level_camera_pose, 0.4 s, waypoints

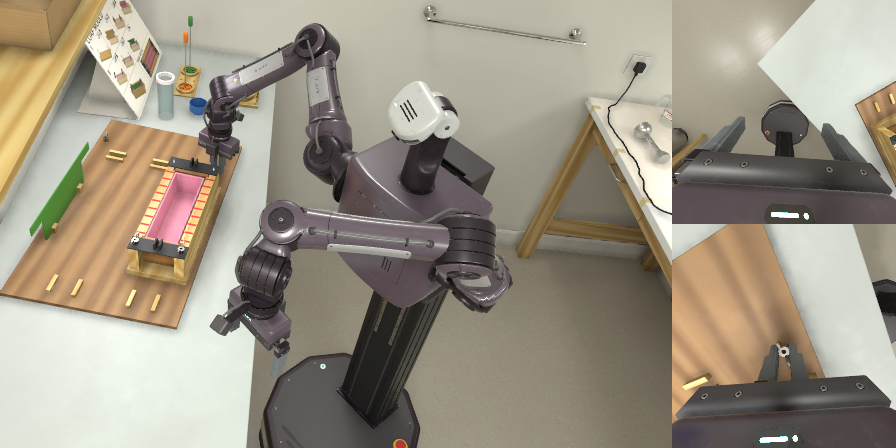R -141 1239 1454, -1 100 0, 90 1 -44, 14. L 19 953 647, 0 100 0, -69 0 73, 110. Base. Camera 1280, 12 69 71, 99 -17 0
R465810613499600500590501456014 L505738412500600500431500573110 B500500500

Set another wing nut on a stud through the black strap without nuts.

R465792607499600500598501517000
